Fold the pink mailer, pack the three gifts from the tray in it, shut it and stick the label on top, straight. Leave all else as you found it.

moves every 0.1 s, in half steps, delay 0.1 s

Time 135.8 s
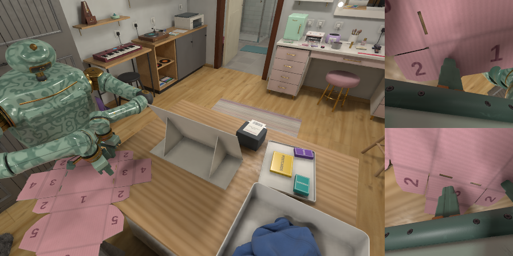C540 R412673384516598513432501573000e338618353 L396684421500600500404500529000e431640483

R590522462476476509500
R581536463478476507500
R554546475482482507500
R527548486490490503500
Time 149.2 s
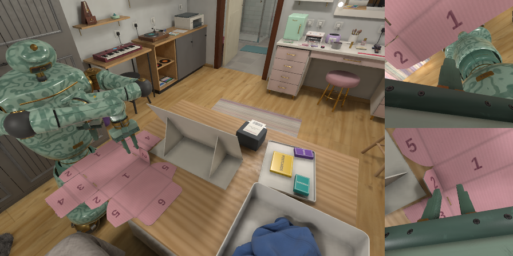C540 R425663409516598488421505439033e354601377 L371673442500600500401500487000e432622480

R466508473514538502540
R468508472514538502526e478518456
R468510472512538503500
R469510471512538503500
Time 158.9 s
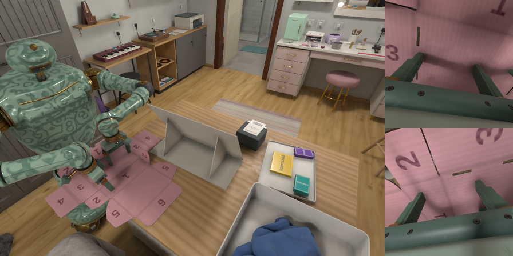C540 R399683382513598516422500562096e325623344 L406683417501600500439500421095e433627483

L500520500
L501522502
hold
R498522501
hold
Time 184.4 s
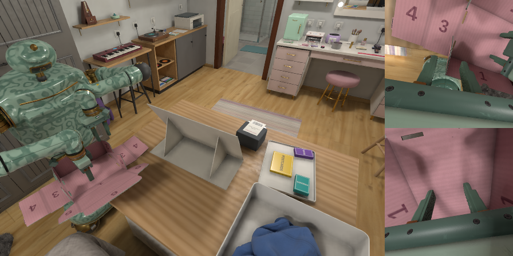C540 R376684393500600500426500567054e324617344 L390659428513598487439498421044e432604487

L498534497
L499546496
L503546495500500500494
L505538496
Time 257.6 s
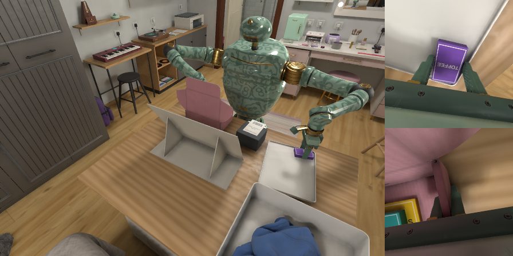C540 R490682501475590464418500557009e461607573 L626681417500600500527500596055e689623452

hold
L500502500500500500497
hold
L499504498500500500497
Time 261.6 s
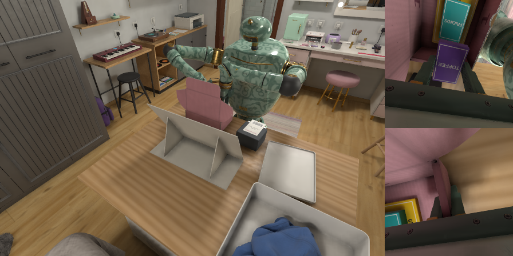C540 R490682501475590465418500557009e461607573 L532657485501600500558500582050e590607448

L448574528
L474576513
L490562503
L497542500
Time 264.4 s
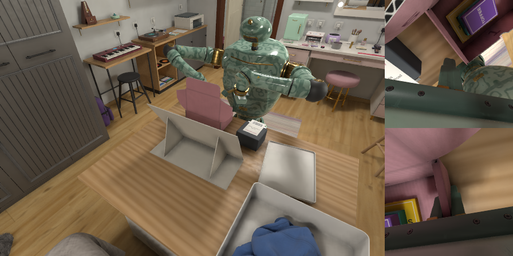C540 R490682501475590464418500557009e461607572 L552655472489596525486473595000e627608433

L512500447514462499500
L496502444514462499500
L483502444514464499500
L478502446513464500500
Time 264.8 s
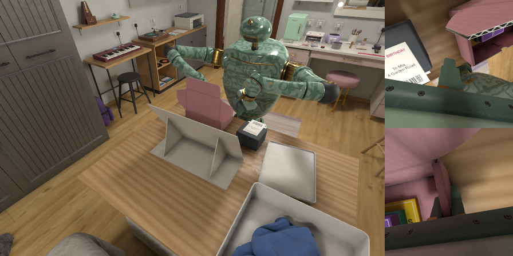C540 R490682501475590464418500557009e461607572 L554654461482593531460464585000e634610433

L473504447513462500500
L471504451513462500500
L462504459513462500500
L453502471513462500500
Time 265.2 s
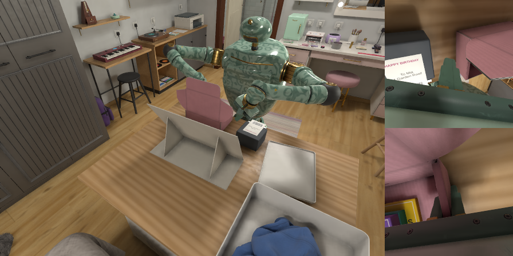C540 R490682501475590464418500557009e461607572 L549654451475591534442458570000e635611432

L447502491510468500500
L448502508508476501500
L453502522504486502500
L466502527500494503500
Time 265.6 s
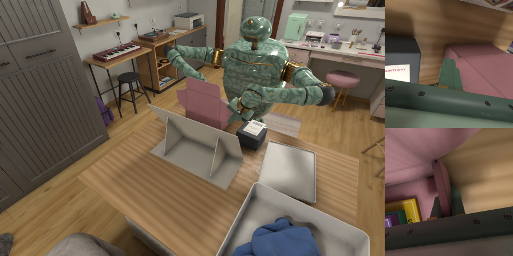C540 R490682501475590464418500557009e461607572 L537654449466588535427452550000e627611433

L493502533492498506500
L520502535486496511500
L529504530478492515500
R498518501497502502500 L522506528473492514500
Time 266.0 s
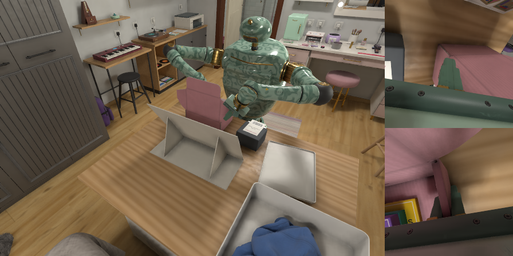C540 R491682501476590464418500557009e461607573 L537654456460588527428452550000e632610433

L512506528469492512500
L508506529466492509500
L504506530465494505500
L500506528466494499500
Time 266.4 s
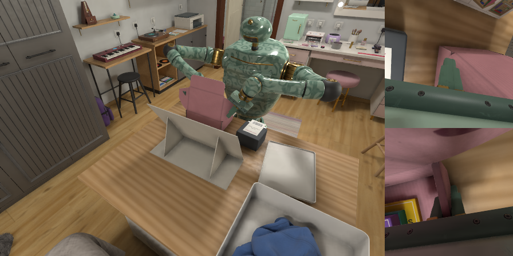C540 R491682501476590464417500556009e461607573 L540655461452588504429458556000e633604434

L496504527468492495500
L492502525467492491500
L488500523468492485500
L483498521469492481500
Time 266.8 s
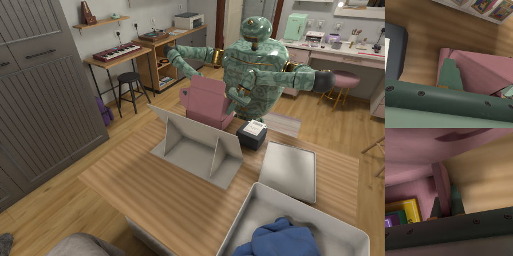C540 R491682501476590464417500556009e461607573 L539655466456587480424475560000e620593439

L481498518471490477500
L477498516476492476500
L470498517486494483500
L460498514
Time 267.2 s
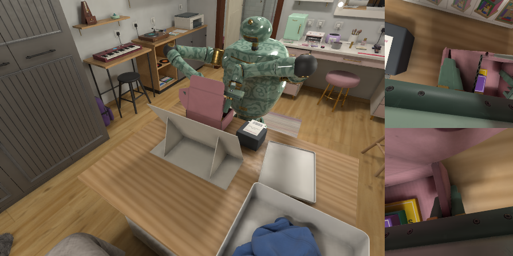C540 R491682501476590464418500557009e461607573 L535654470470587461419498558000e604583450

L456498509
L454500501500502500500
L457502494
L463504489
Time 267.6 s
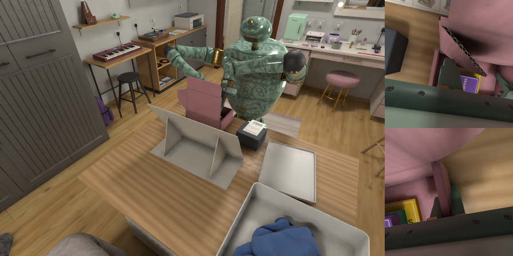C540 R491682501475590465418500557009e461607572 L527653471472587460418500557000e597584453

L473504488
L483504491
L507504512
L535504534
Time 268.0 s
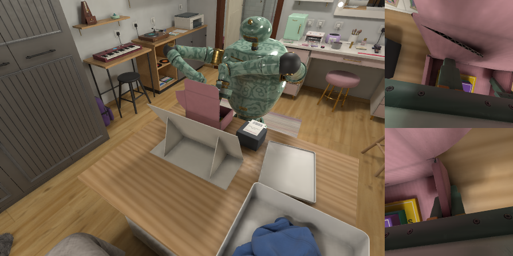C540 R491682501475590465418500557009e461607572 L522653469472588460418500558000e596585453

L553504547
L555508546
L537508530
hold
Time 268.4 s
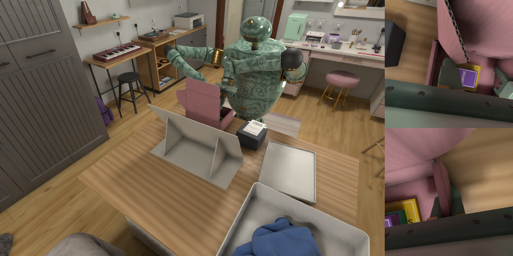C540 R491682501475590465418500557009e461607572 L533654479471587460418500558000e598580456

hold
hold
hold
hold
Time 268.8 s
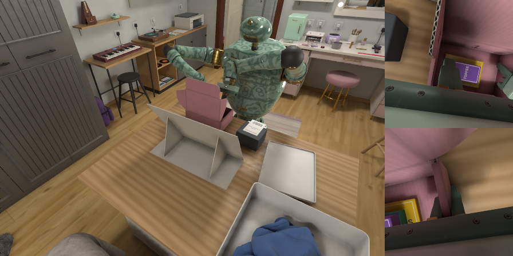C540 R491682501475590465418500557009e461607572 L533654479472587460418500558000e598580456

hold
hold
R500500503497500502517 L518508516500500500534
R502482506 L538514528502500499500
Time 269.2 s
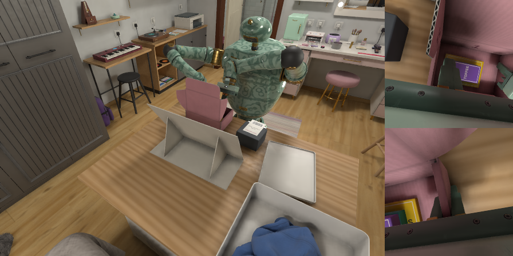C540 R491682501475590465418500557009e461607573 L534654479472587460418500558003e598580456

R507454512 L555522517e517496492
R513432520498500501500 L559534497502500499500
R515418522506502495500 L536554484
R513416523517502489500 L505568483
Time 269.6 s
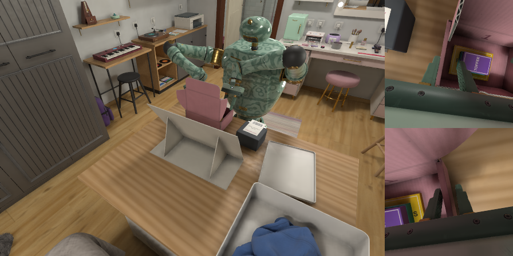C540 R492671504475590464418500557026e462601578 L544660481472588461418500558034e601582453

R500436528514502489500 L488572482
R485464535507504489500 L487568480500500500490
R471480544505508481500 L488560482
R462480546506514472474 L490552488500500500484
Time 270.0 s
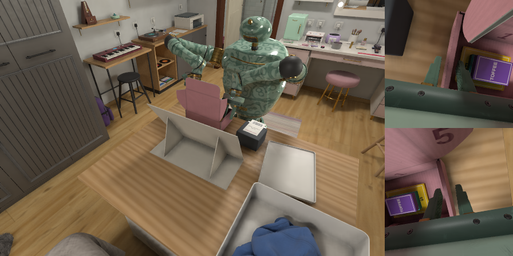C540 R491659511482594471420502559026e463599590 L542674477473588462418500558024e596592449

R453480537507516467500 L494540492
R448484524507516467500 L500536497
R445492495507518467500 L500536497
R443498471507518467500 L500530497502500499497
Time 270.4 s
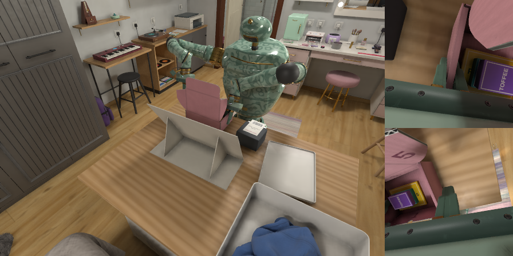C540 R481655517502597476429518568000e464605600 L541680476473588461418500557010e594596449

R448500457508516468500
R451502452506516469500 L500520497
R459504446505518468500e494488441
R470504440505518468500
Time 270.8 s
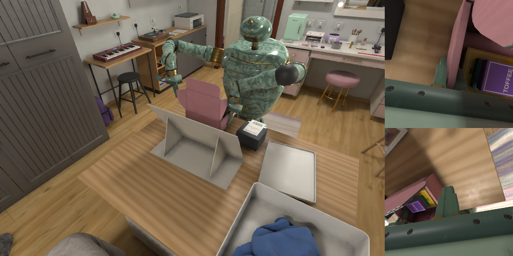C540 R471654509523595479444530577000e462604590 L541681476473588462418500557010e594596449

R494502438505518468500 L500520497500500500500
R519504441506516469500
R535504454504512479500
R542502472500506490500
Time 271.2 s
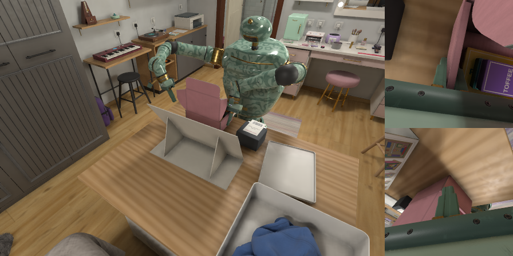C540 R471655496541589480461537584000e461604578 L541681476473588462418500558009e594596449

R535502502490504500500
R527502527483502508500
R517502530482500512500
R511502520483496514500
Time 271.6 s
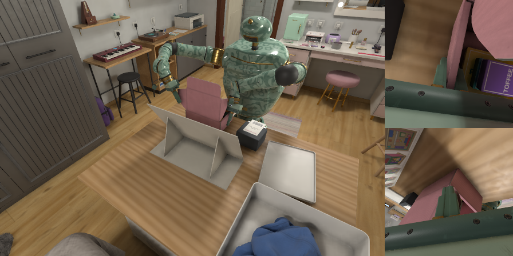C540 R477654497540588474463542583000e461606584 L541681476473588462418500558009e594596449

R510504512484496512500
R510504512486496514500
R512506511487496516500
R512506508488496517500
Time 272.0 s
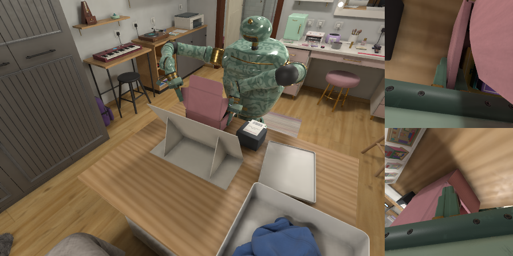C540 R480654501532588464457548577000e461608593 L541681476472588462419500558009e594596448

R512506508488496517500
R512504508488496517500
R512504506492496519500
R514504504495496519500
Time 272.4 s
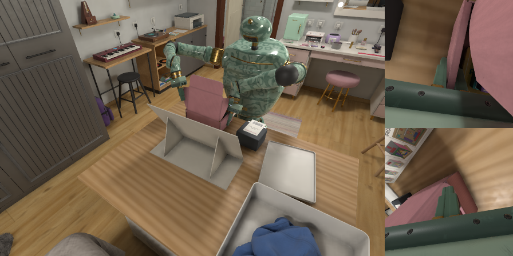C540 R482655503520587455448548570000e462609599 L541681476472588462419499558009e595596448

R515504503495496519500
R514504502495496519500
R513504500496496521500e503486498
R513504500499496521500e501482492
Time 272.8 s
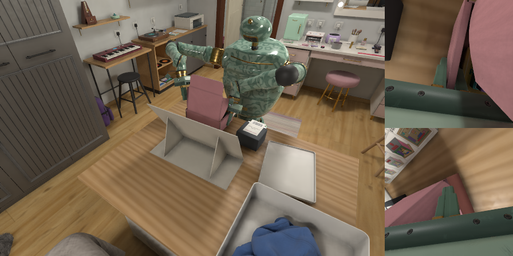C540 R484655503510587452440543567000e463609600 L541681476472588462419499558009e595596448

R514504499499496521500e502480486
R514504499500496523500e501480479
R519502495504500527500
R521500491509506531500
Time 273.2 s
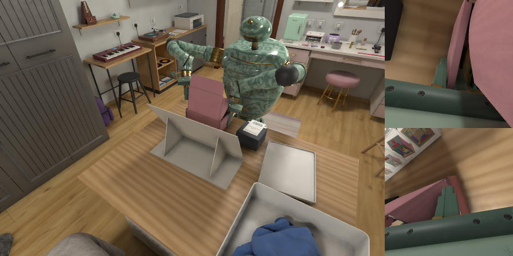C540 R487655503497587451432534565000e463606598 L541681476472588462419499559009e595596448

R523500487512508531500
R523498484514508530500
R524498476511506520500
R523498468
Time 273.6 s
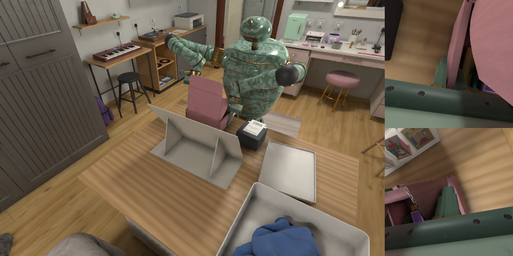C540 R492654501474587459430512571000e465593579 L541681476472588462419499558009e595596448

R521500463501500502500
R516502456
R508504455
R502504460
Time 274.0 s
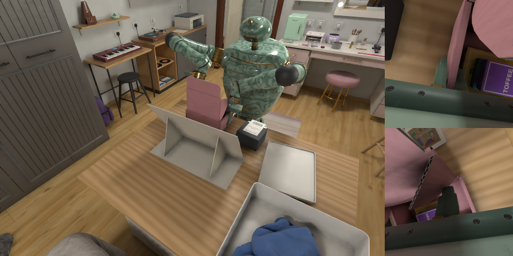C540 R496653494472587461431510572000e466591569 L541681476472588462418500558009e595596448

R496504470 L500518497
R498504481
R507504509
R520504541
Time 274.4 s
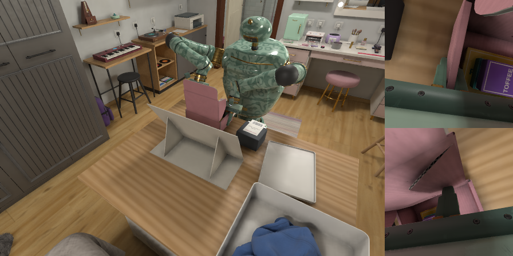C540 R495653489472587461431510571000e467591566 L541681476473588462418500558009e594596449

R526506564
R525508567
R515508544
R505506516
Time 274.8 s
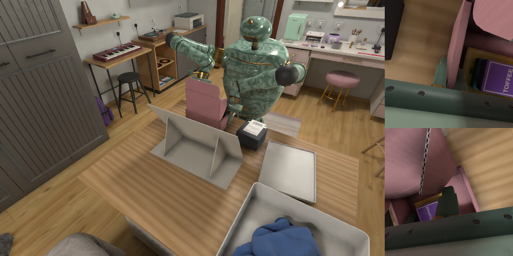C540 R501654501472587460431510571000e466591573 L541681476473588462418500558009e594596449

hold
R500504500
hold
hold
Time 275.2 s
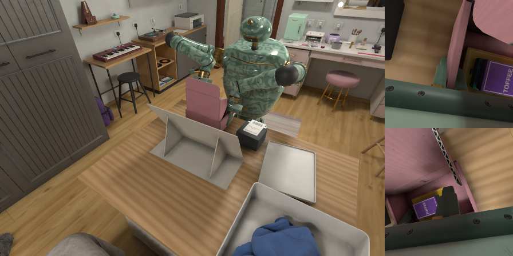C540 R501654502472587460431510571000e466591573 L541681476473588462418500558009e594596449

hold
hold
R510492500498514494500 L502506499500500500517
R520480499496526485500 L504490502
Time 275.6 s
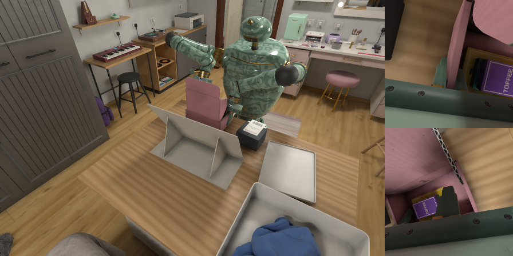C540 R501654502472587460431510572000e466590573 L541681476473588462418500558009e594596449

R529468498493532482500 L509464511
R529460498493534482500 L513436520500500500500
R528456493493534482500 L517416525509500493500e537442508
R524456488495532481500e516474488 L516414523519502485500e550452498
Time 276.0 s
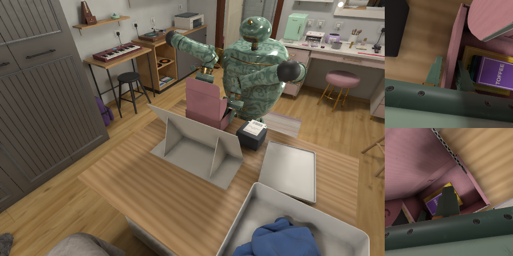C540 R506648502474589463449520584000e468588570 L542674478473589462418499558026e597590450

R520456484496532483500 L511442514516516488500
R517456483493532482500 L505476506507530497500
R516456482493532482500 L504498502501538502500
R513456482493534482500 L503502500500540503524
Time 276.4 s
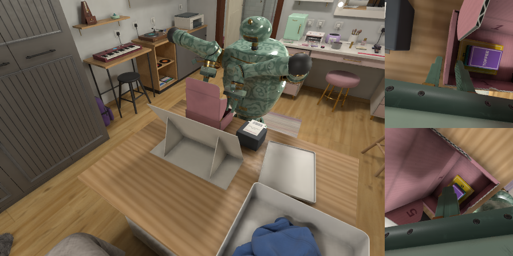C540 R511637498477591465476530593000e471583567 L545661481474593474427499569026e607587446

R513454482495534484500 L504502502498540501500
R515454480495532484500 L505502503500538500500
R515456480493532482500 L505500503501538502500
R513456482493532482500 L504502502500538503500
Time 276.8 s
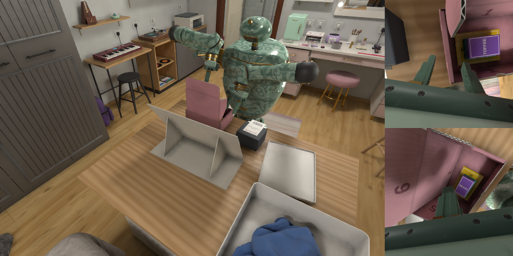C540 R513627494480592467503535594000e474579564 L546661481467593482450499586050e613593441

R511456478495532484500 L504502502500540503500
R510456477495532484500 L504502502500540503500
R506458472493532482500 L504502502501538502500
R502460470493532482500 L504504502501538502500
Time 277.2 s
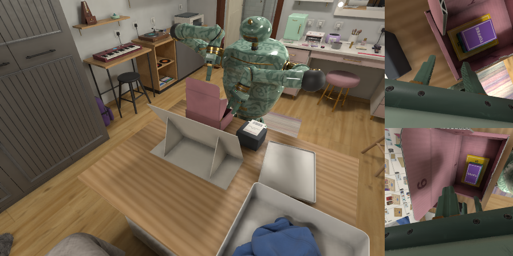C540 R516617489484593467529536588000e477576561 L546661481462592492476499597050e620600437

R495464465493534482500 L502504503500540503500
R490468462495532484500 L504506502500540503500
R485476458496522488500 L504506502500538503500
R480482459498512494500 L501506502501538502500
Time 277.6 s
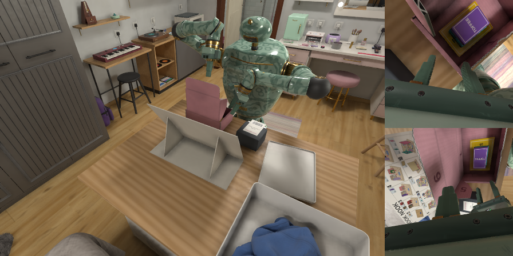C540 R515610483488593467551535579000e479575558 L547661482460592502501499600050e624605434

R481488467 L500506503498540501500
R486494476 L501506502498540501500
R493500488 L501506502500540503500
R498502497 L501506502500538503500
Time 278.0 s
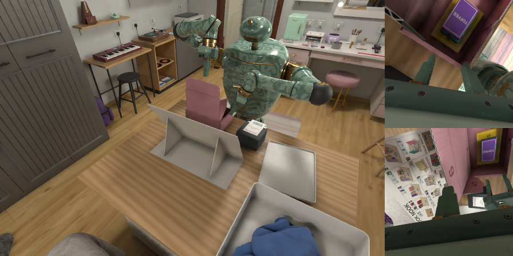C540 R511606476489594467556534576000e481575554 L547662482461591512529499596050e627611433

L500506503500538503500
L500506503501536502500
L501506502500524500500
L501508502500510500500
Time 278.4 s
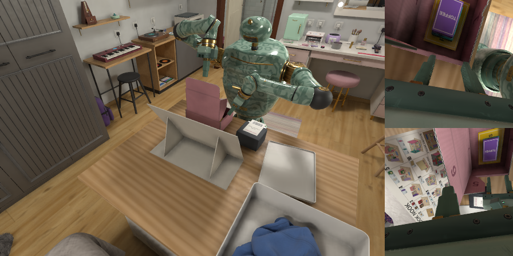C540 R511606475489593466556534576000e481575554 L547663482465591524556500583050e628617432

hold
L500506500
L500512500
L501520502
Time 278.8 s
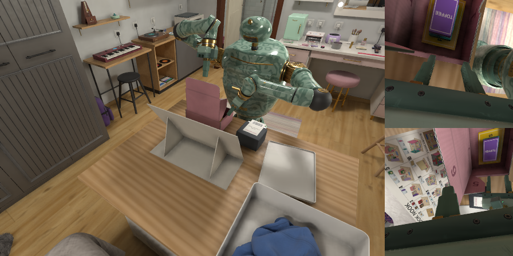C540 R511606475489593466556534576000e481575554 L547664482465591524557500582050e628618432

L501522502
L501520502
L501522502
hold
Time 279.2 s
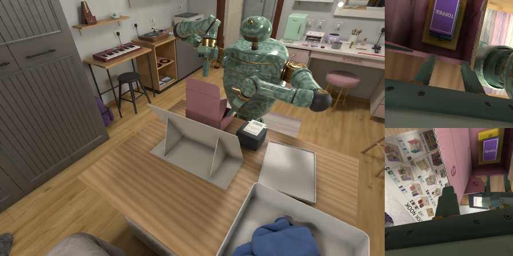C540 R511606475489593466556534576000e481575554 L547665482464590525557500582050e629619432

hold
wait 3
R500504497
hold
hold
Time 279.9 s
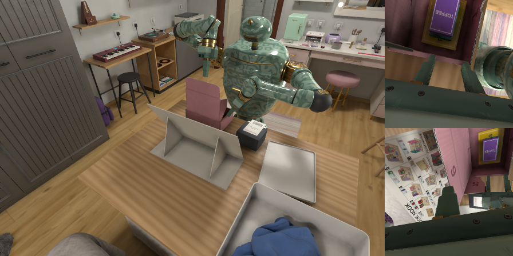C540 R511607475489593466556534576000e481575553 L547665482464590525557500582050e629619432

hold
R499516498
R498528497
R496532495
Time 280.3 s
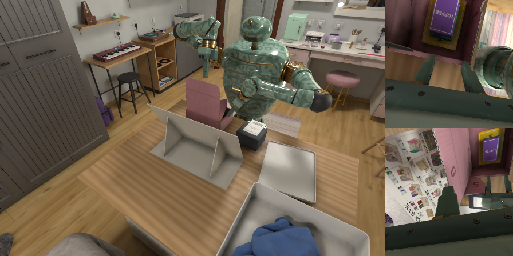C540 R511608475489593466556534576000e480575553 L547665482464590525557500582050e629619432

R498526497
R505520509
R515514522
R522518531
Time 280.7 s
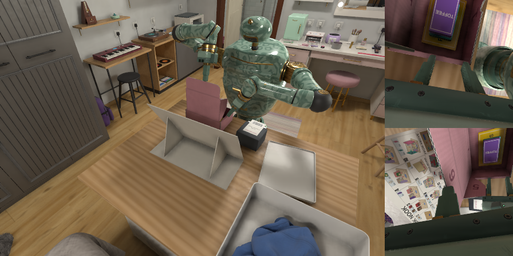C540 R512612477488593466556535575000e479577554 L547665482464590525557501582050e629619432

R523522532
R522524531
R520526528
R520532528
